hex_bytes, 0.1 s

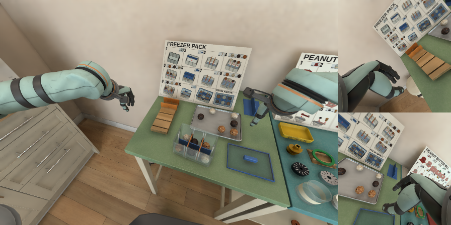R 279 335 284, -13 99 2, 66 7 75, 26, tips 13 13 104, 13 65 106, 6 36 62. L -166 346 367, 0 100 0, -18 0 -98, 18, tips 12 -24 105, 20 -55 105, 5 -54 105. Base. Camera 499, -2 72 69, 100 3 0

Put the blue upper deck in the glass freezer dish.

7BF8958087B68428D8AE2800800800800800800800800800800800800800800800C63800800800800800800800800800800800800
